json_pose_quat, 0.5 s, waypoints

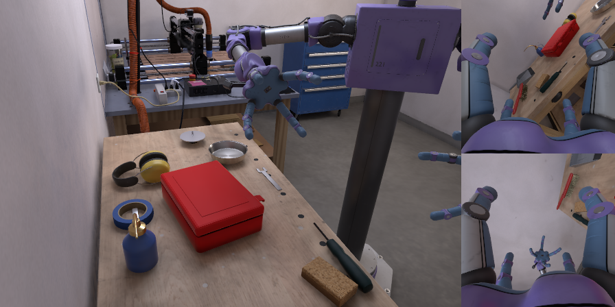R 674 -368 325, 86 49 -13, -41 52 -75, 195, tips 0 -110 179, 109 0 179, 0 109 179, -109 0 179. L 729 39 211, 23 -97 -7, -97 -23 0, 195, tips 0 110 179, 110 0 179, 0 -110 179, -110 0 179. Camera 1499 -291 624, -85 -22 -47, -25 97 1
{"right": {"position": [0.674, -0.368, 0.325], "rotation": [0.649, -0.478, 0.581, -0.111], "gripper": 0.195, "thumb": [0.000, -0.110, 0.179], "index": [0.109, 0.000, 0.179], "middle": [0.000, 0.109, 0.179], "ring": [-0.109, 0.000, 0.179]}, "left": {"position": [0.729, 0.039, 0.211], "rotation": [0.423, 0.574, -0.453, 0.535], "gripper": 0.195, "thumb": [0.000, 0.110, 0.179], "index": [0.110, 0.000, 0.179], "middle": [0.000, -0.110, 0.179], "ring": [-0.110, 0.000, 0.179]}}

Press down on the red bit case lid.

{"right": {"position": [0.690, -0.404, 0.343], "rotation": [0.643, -0.465, 0.515, -0.325]}, "left": {"position": [0.729, 0.038, 0.211]}}
